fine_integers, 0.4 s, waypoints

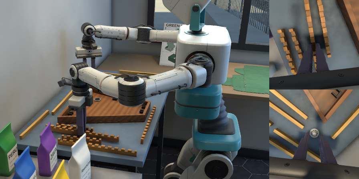R 600 -230 907, 0 0 -100, 89 45 0, 26. L 492 274 875, 0 0 -100, -11 -99 0, 9. Base. Camera 91 1547 1617, 14 -91 -39, -99 -16 2
59997,-23019,90708,16465,26750,-61,2646,49187,27435,87537,-31345,1796,-31,927,0,0,0

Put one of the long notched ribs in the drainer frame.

60012,-23056,90733,16465,26749,-57,2646,48281,23995,92920,-31362,1632,75,46,-16,-3,2
